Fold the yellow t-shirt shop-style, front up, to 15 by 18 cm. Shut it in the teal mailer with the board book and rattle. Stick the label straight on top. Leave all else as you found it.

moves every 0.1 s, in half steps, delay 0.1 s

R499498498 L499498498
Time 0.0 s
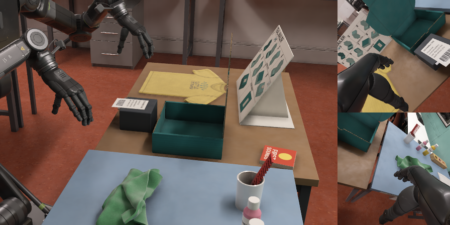C526 R436639530500600500592500460096t515488623i521606624m504606625r487607622l472604602e372604473 L472626638500600500408500540096t515512623i521394624m504394625r487393622l472396602e411621700

B500502501
B501507502
B502514504
B503521506
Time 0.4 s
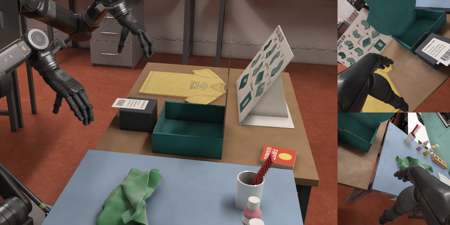C526 R437639532500600500592500460096t515488623i521606624m504606625r487607622l472604602e373604474 L472626639500600500408500540096t515512623i521394624m504394625r487393622l472396602e411621701

B504529508
B506535510
B506541512
B507546514
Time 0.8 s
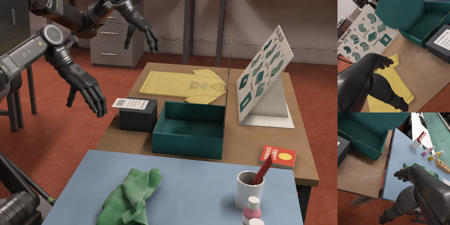C526 R445639546500600500593500463096t515488623i521606624m504606625r487607622l472604602e382604485 L478626654500600500407500537096t515512623i521394624m504394625r487393622l472396602e415621713

B507550515
B508555516
B508558516
B509562518
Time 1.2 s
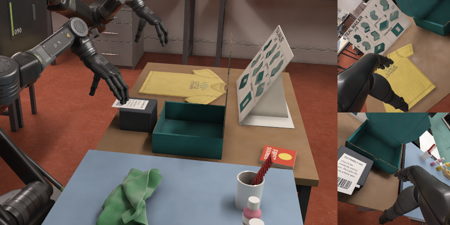C526 R459639570500600500594500467096t515488623i521606624m504606625r487607622l472604602e398604505 L487626679500600500406500533096t515512623i521394624m504394625r487393622l472396602e421621734

B509563518
B509564519
B508565519
B509565519
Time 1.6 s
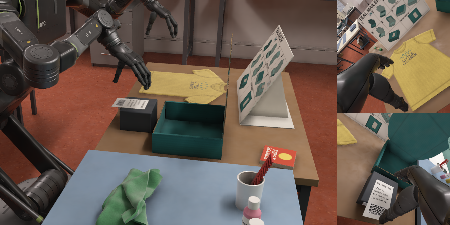C526 R475639600500600500596500472096t515488623i521606624m504606625r487607622l472604602e417604531 L496626711500600500404500528096t515512623i521394624m504394625r487393622l472396602e427621761

B509563518
B509561518
B508559517
B508555516
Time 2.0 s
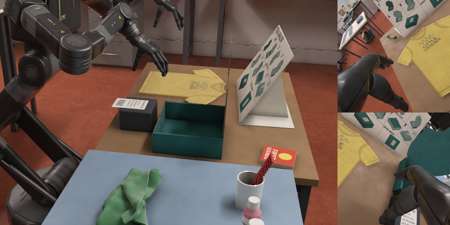C526 R488639631500600500597500478096t515488623i521606624m504606625r487607622l472604602e434604560 L504626743500600500403500522096t515512623i521394624m504394625r487393622l472396602e432621790

B507552515
B506546514
B506540512
B505535510
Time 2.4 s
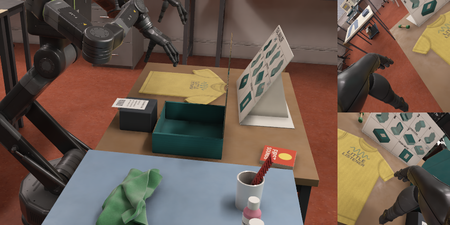C526 R498639656500600500598500482096t515488623i521606624m504606625r487607622l472604602e447604583 L508626769500600500402500518096t515512623i521394624m504394625r487393622l472396602e434621813

B504529508
B503522506
B503515504
B501508503
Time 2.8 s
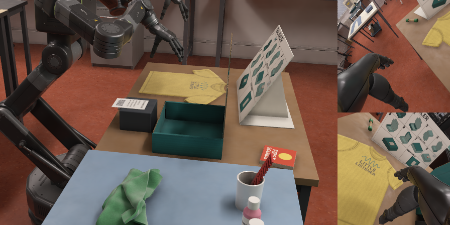C526 R502639669500600500599500484096t515488623i521606624m504606625r487607622l472604602e454604597 L510626782500600500401500516096t515512623i521394624m504394625r487393622l472396602e435621826

hold
hold
hold
hold
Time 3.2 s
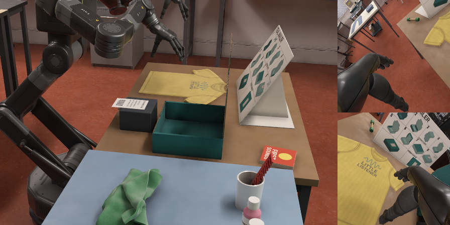C526 R502639670500600500599500485096t515488623i521606624m504606625r487607622l472604602e455604599 L510626783500600500401500515096t515512623i521394624m504394625r487393622l472396602e435621829

hold
R498498510500494500500t500505501i500495501m500494500r500495500l500496502 L505498493500504500500t500495501i500505501m500506500r500506500l500504502
R494498518500486500500t500511501i500489501m500489500r500489500l500492504 L510498484500508500500t500489501i500511501m500511500r500511500l500508504
R490500529500478500500t500511501i500488501m500488500r500488500l500492504 L518498475500514500500t500489501i500512501m500512500r500512500l500508504
